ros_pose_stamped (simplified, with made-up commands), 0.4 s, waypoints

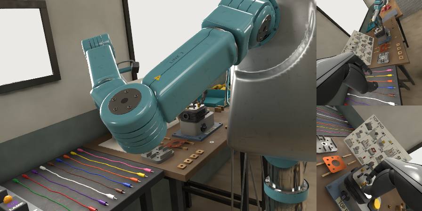R 443 -251 164, 2 0 -100, 97 26 2, 8, tips 15 32 124, 15 64 125, 6 45 63. L 392 269 274, 0 0 -100, -57 82 0, 15, tips 15 -26 124, 16 -67 126, 7 -43 74. Base. Camera -189 807 498, 61 -74 -26, -79 -61 -10
right_pose: {position: {x: 0.4427, y: -0.2508, z: 0.1645}, orientation: {x: 0.608, y: 0.794, z: 0.008, w: 0.009}}
right_gripper: {position: 0.0076}
right_thumb: {thumb_x: 0.0153, thumb_y: 0.0317, thumb_z: 0.1239}
right_index: {index_x: 0.0153, index_y: 0.0636, index_z: 0.1250}
right_middle: {middle_x: 0.0065, middle_y: 0.0450, middle_z: 0.0627}
left_pose: {position: {x: 0.3917, y: 0.2688, z: 0.2737}, orientation: {x: -0.299, y: 0.954, z: 0.000, w: 0.001}}
left_gripper: {position: 0.0145}
left_thumb: {thumb_x: 0.0149, thumb_y: -0.0258, thumb_z: 0.1241}
left_index: {index_x: 0.0156, index_y: -0.0672, index_z: 0.1256}
left_middle: {middle_x: 0.0066, middle_y: -0.0435, middle_z: 0.0737}
base: {forward: 0.0000, left: 0.0000, turn_left: 0.000}

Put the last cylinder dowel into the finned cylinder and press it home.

right_pose: {position: {x: 0.4619, y: -0.2447, z: 0.1764}, orientation: {x: 0.608, y: 0.794, z: 0.002, w: 0.001}}
right_gripper: {position: 0.0136}
right_thumb: {thumb_x: 0.0154, thumb_y: 0.0274, thumb_z: 0.1239}
right_index: {index_x: 0.0146, index_y: 0.0671, index_z: 0.1252}
right_middle: {middle_x: 0.0065, middle_y: 0.0436, middle_z: 0.0684}
left_pose: {position: {x: 0.3916, y: 0.2689, z: 0.2737}, orientation: {x: -0.299, y: 0.954, z: 0.000, w: 0.001}}
left_gripper: {position: 0.0146}
left_thumb: {thumb_x: 0.0145, thumb_y: -0.0254, thumb_z: 0.1245}
left_index: {index_x: 0.0155, index_y: -0.0674, index_z: 0.1256}
left_middle: {middle_x: 0.0065, middle_y: -0.0434, middle_z: 0.0731}
